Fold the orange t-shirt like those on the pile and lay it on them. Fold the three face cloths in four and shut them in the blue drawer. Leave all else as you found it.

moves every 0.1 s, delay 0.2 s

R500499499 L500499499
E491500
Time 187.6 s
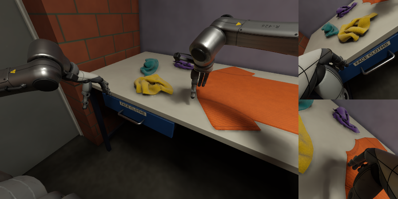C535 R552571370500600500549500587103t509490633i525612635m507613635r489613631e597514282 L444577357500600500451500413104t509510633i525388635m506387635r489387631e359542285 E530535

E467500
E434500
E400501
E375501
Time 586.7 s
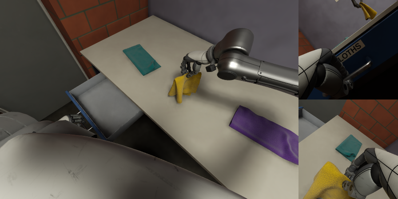C558 R546608349500600500438500579002t518548631i523566635m507565635r489561631e632561275 L400676316538585537440553440000t519450631i518441635m505445633r489442632e379603214 E522558

R499496498500499500500t502523488 Lt502477488
R497493498t502523488 Lt502477488
R495490497500499500500t502523488 Lt502477488
R494487496t502523488 Lt502477488
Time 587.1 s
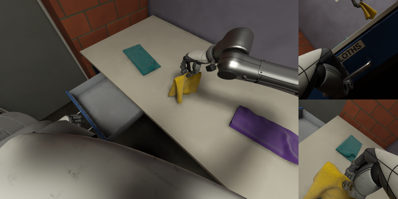C558 R545606349501600500438501578002t518548631i523566635m507565635r489561631e631560276 L399676316538585537440553440000t519450631i518441635m505445633r489442632e379603214 E522558

R494486496500499500500t502523488 Lt502477488
R495487496500498500500t502523488 Lt502477488
R495488496t502523488 Lt502477488
R495489496t502523488 Lt502477488
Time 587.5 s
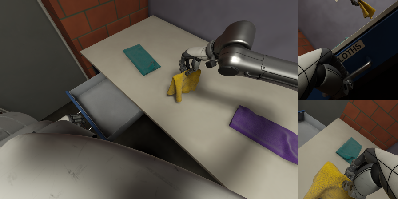C558 R542601348501600500436501577002t518548631i523566635m507565635r489561631e631557277 L400676316538585537440553440000t519450631i518441635m505445633r489442632e379603214 E522558

R496491497500499500500t502523488 Lt502477488
R498493497t502523488 Lt502477488
Rt502523488 Lt502477488
Rt502523488 Lt502477488
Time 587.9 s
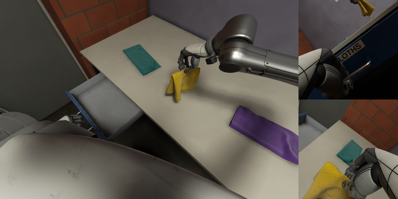C558 R541598347501600500435501576002t518548631i523566635m507565635r489561631e630555278 L400676316538585537440553440000t519450631i518441635m505445633r489442632e379603214 E522558

Rt502523488 Lt502477488
Rt502523488 Lt502477488
Rt502523488 Lt502477488
Rt502523488 Lt502477488
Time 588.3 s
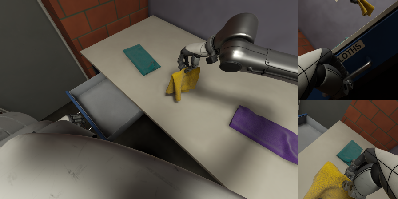C558 R541598347501600500435501576002t518548631i523566635m507565635r489561631e630555278 L400676316538585537440553440000t519450631i518441635m505445633r489442632e379603214 E522558

Rt502523488 Lt502477488
Rt502523488 Lt502477488
Rt502523488 Lt502477488
Rt502523488 Lt502477488
Rt502523488 Lt502477488
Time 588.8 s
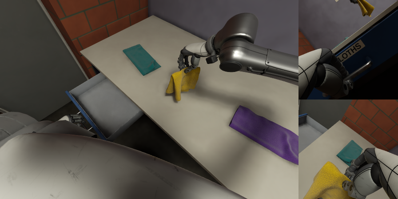C558 R541598347501600500435501576002t518548631i523566635m507565635r489561631e630555278 L400676316538585537440553440000t519450631i518441635m505445633r489442632e379603214 E522558

Rt502523488 Lt502477488
Rt502523488 Lt502477488
R500499499t502523488 Lt502477488
R495499498501499501500t502523488 Lt502477488
R487499497502499502500t502523488 Lt502477488
R477499496503498502500t502523488e490505510 Lt502477488
R467499495504497503500t502523488 Lt502477488
R461499494504496503500t502523488 Lt502477488m501503499
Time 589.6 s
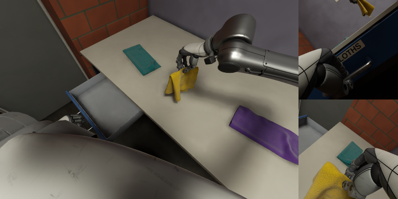C558 R535598347499600502434498575002t518548631i523567635m506565635r489561631e628556280 L399676316538585537440553440000t519450631i518441635m505445633r489442632e379603214 E522558

R460500494504496503500t502523489 Lt502477488
R461500495504497504500t502523489 Lt502477488
R461499495504497504500t502522489 Lt502477488m500505497r500504498
R461499495505496504500t502522489 Lt502477488
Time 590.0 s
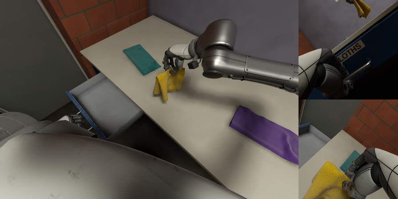C558 R520598345495600507431491572001t518548631i523567635m506565635r489561631e619562288 L400676316538585537440553440000t519450631i519441635m506445633r489442632e379603214 E522558

R461499495505496504500t502522489 Lt502477488
R461499495504496504500t502522489 Lt502477488
R461499495504497504500t502522489i499479492 Lt502477488
R461500495505497504500t502522489 Lt502477488
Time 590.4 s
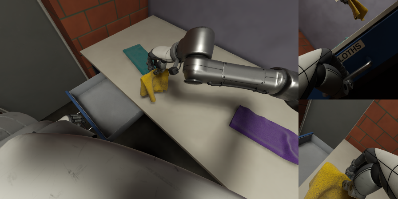C558 R502598344489599512428484567001t518548631i523567636m506565635r489561631e608568294 L400676316538585537440553440000t519450631i519441635m506446633r489443631e379603214 E522558

R461499495505496504500t502522489 Lt502477488
R460499495505496504500t502522489r500499500e470511510 Lt502477488
R460500495505497504500t502522489e469512509 Lt502477488
R459502494506497504500t502522489e467517506 Lt502477488
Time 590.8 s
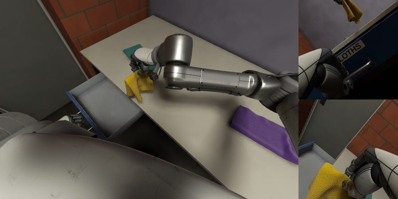C558 R483598343482597518425475562001t519549631i524567636m506565635r489560631e595574299 L400676316538585537440553440000t519450631i519441635m506446633r489443631e379603214 E522558

R458503492506497505500t502522489e465520504 Lt502477488
R458504492506498505500t502522489m500490496e464521502 Lt502477488
R458505493506498505500t502522489e464521500 Lt502477488
R458507493507497505500t502522489e464520498 Lt502477488
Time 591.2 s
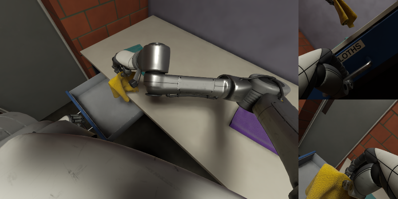C558 R464599341476594525425466557001t519549631i524567636m506565635r489560632e581581301 L400676316538585537440553440000t519450631i519441635m506446633r489443631e379603214 E522558

R460508495507497504500t502522489m499489495 Lt502477488
R464509498506497504500t502522489 Lt502477488
R467510501506497505500t502522489e475508498 Lt502477488
R471512504506498505500t502522489e480497503 Lt502477488
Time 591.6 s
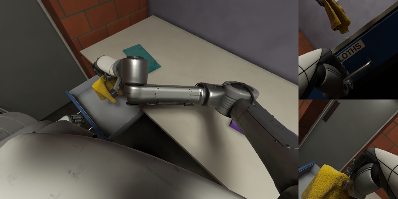C558 R448602340470590531425458551001t519549631i524567636m506565636r489560632e566589300 L400676316538585537440553440000t519450631i519441635m506446633r489443631e379603214 E522558

R474515507505498504500t502522489e482491505 Lt502477488
R477520509504498503500t502521489e481494503 Lt502477488
R478525510503499503500t502521489e480498500 Lt502477488
R479531511503499503500t502521489e478502498 Lt502477488
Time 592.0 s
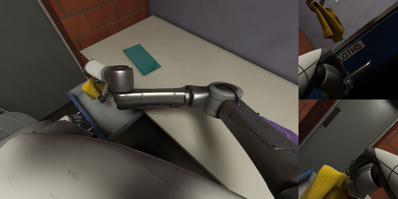C558 R434610344464586537426450545000t519550631i524567636m506566636r489560631e558586302 L400676316538585537440553440000t519450631i519441635m506446633r489443631e379603214 E522558

R481535512503499502500t502521489e477506496 Lt502477488
R485533510503499502500t502521489e479509494 Lt502477488
R489526508503499502500t502521489e483509493 Lt502477488
R495516505t502521489e488507494 Lt502477488
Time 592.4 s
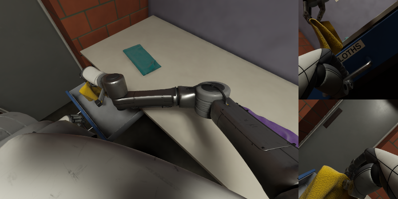C558 R426622348462583540427446542000t519550631i524567636m506566636r489560631e549588300 L400676316538585537440553440000t519450631i519441635m506446633r489443631e379603214 E522558

Rt502521489 Lt502477488
R501500499t502521489 Lt502477488
Rt502521489 Lt502477488
Rt502521489 Lt502477488
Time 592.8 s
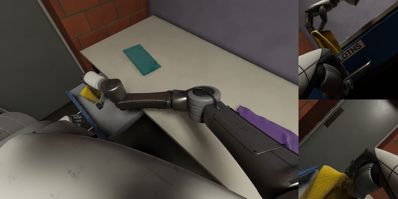C558 R423628350460582541427445540000t519550631i524567636m506566636r489560631e547590299 L400676316538585537440553440000t519450631i519441635m506446633r489443631e379603214 E522558

Rt502521489 Lt502477488
Rt502521489 Lt502477488
Rt502521489 Lt502477488
Rt502521489 Lt502477488
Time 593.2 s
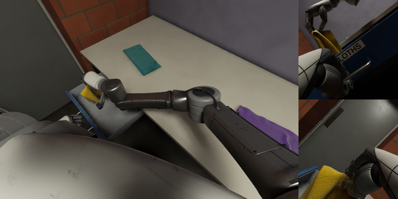C558 R423628350460582541427445540000t519550631i524567636m506566636r489560631e547590299 L400676316538585537440553440000t519450631i519441635m506446633r489443631e379603214 E522558

Rt502521489 Lt502477488
Rt502521489 Lt502477488
Rt502521489 Lt502477488
Rt502521489 Lt502477488
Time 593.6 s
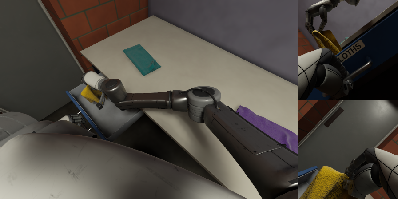C558 R423628350460582541427445540000t519550631i524567636m506566636r489560631e547590299 L400676316538585537440553440000t519450631i519441635m506446633r489443631e379603214 E522558

Rt502521489 Lt502477488
Rt502521489 Lt502477488
Rt502521489 Lt502477488
Rt502521489 Lt502477488
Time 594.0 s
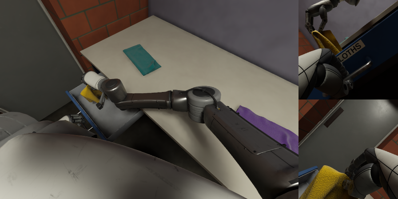C558 R423628350460582541427445540000t519550631i524567636m506566636r489560631e547590299 L400676316538585537440553440000t519450631i519441635m506446633r489443631e379603214 E522558

Rt502521489 Lt502477488
R500498498t502521489 Lt502477488
Rt502521489 Lt502477488
Rt502521489 Lt502477488
Rt502521489 Lt502477488
Rt502521489 Lt502477488
